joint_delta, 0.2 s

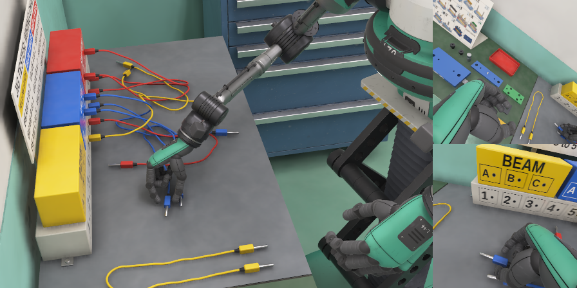R joints 18 35 -33 100 13 -55 76, 535 -172 17, 17 40 -90, 89 -45 -3, 13, tips 15 27 124, 15 66 126, 6 43 74, -9 40 65, -21 39 59. L joints 53 112 -52 127 119 -35 63, 422 304 318, 14 -81 -57, -81 -42 40, 25, tips 15 -26 124, 21 -67 126, 4 -67 125, -12 -68 122, -27 -69 109. Torso joints 271. Base. Camera 804 769 939, -30 -72 -62, -91 41 -3

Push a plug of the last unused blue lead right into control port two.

R500500500500500500500497t500504500i500495500m500500499r500500500l500500500 L500500500500500500500501m500500500r500500500l500500500 B500500500
